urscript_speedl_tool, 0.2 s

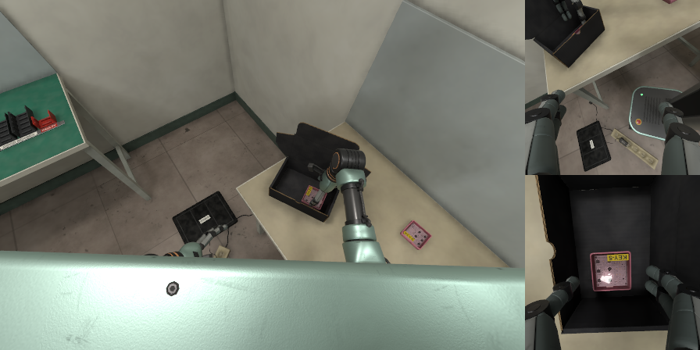R 205 756 334, -12 99 7, 47 0 88, 94, tips 0 -56 146, 12 55 147, -12 55 147. L -117 692 104, 59 76 28, 14 25 -96, 126, tips 0 75 145, 12 -74 147, -12 -74 146. Base. Head 2 62. Camera 1629, 0 88 47, 100 0 0

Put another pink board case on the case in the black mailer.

speedl(in_tool([0.022, -0.050, -0.146, 0.00, 0.00, 0.00]), a=5) # right
rq_move(64) # right
set_thumb([0.000, 0.000, 0.000]) # right
set_index([0.000, 0.000, 0.000]) # right
set_middle([0.000, 0.000, 0.000]) # right
speedl(in_tool([0.000, 0.000, 0.000, 0.00, 0.00, 0.00]), a=5) # left
rq_move(0) # left
set_thumb([0.000, 0.000, 0.000]) # left
set_index([0.000, 0.000, 0.000]) # left
set_middle([0.000, 0.000, 0.000]) # left
set_base([0.000, 0.000, 0.00])
set_head([0.00, 0.00])
